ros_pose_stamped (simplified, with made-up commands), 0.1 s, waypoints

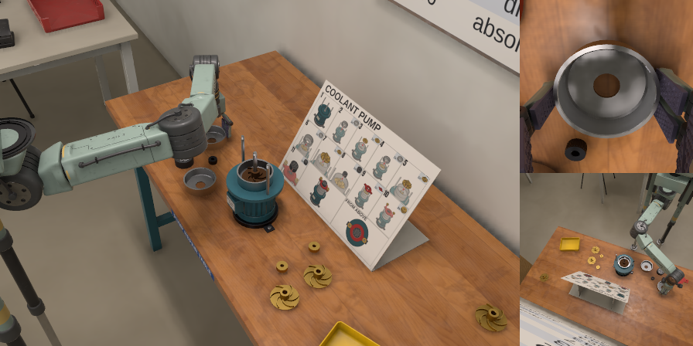R 737 286 771, 0 0 -100, 99 12 0, 91. Base. Camera 390 -959 1809, 28 68 -68, 93 -38 0
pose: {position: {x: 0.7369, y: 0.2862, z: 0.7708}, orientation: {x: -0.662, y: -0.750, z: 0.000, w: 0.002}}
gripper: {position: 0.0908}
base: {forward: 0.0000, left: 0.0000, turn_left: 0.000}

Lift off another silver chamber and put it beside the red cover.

pose: {position: {x: 0.7365, y: 0.2853, z: 0.7698}, orientation: {x: -0.663, y: -0.748, z: -0.001, w: 0.000}}
gripper: {position: 0.1029}
base: {forward: 0.0000, left: 0.0001, turn_left: 0.000}
